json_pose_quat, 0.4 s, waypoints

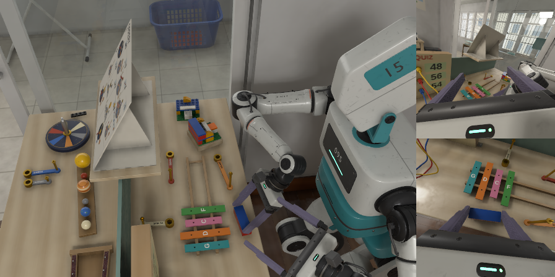R 421 7 39, 55 5 -84, 9 -100 0, 95. L 413 179 268, 58 -81 -7, -74 -56 38, 128. Base. Camera 650 701 1165, -12 -68 -72, -99 17 0
{"right": {"position": [0.421, 0.007, 0.039], "rotation": [0.014, -0.957, -0.045, -0.286], "gripper": 0.095}, "left": {"position": [0.413, 0.179, 0.268], "rotation": [0.422, 0.703, -0.201, 0.536], "gripper": 0.128}, "base": [0.000, 0.000, 0.000]}

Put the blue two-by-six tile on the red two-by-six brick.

{"right": {"position": [0.419, 0.007, 0.026], "rotation": [0.013, -0.958, -0.040, -0.282], "gripper": 0.085}}
